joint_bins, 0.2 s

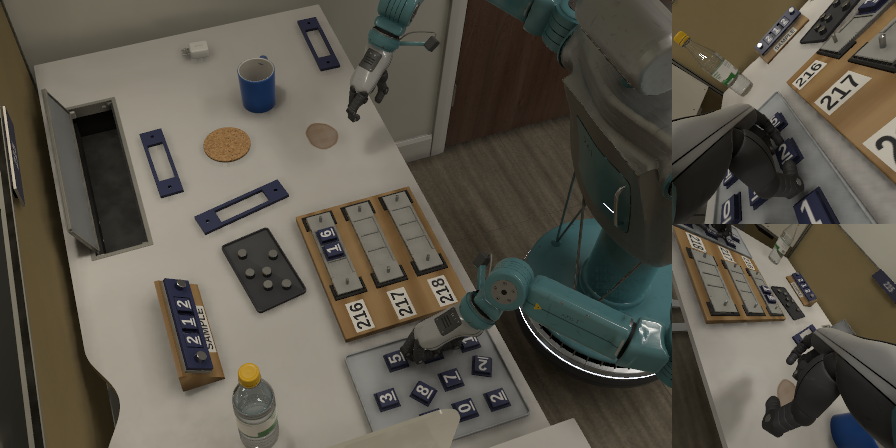R joints 126 67 -88 113 88 -65 19, 597 -260 93, 0 0 -100, 87 50 0, 35, tips 15 12 111, 15 82 112, 6 44 74. L joints 107 54 -82 104 58 -69 53, 671 257 4, 0 0 -100, -100 2 0, 15, tips 17 -26 107, 17 -67 108, 6 -43 74. Torso joints 53. Base. Camera 1051 833 1228, -21 -58 -79, -94 33 0

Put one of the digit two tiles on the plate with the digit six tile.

128 128 128 128 128 128 128 94 128 128 128 128 128 128 128 128 128 128 128 128 128 128 128 128 38 128 127 127 128 130 127 128 128 127 128 128 128 128
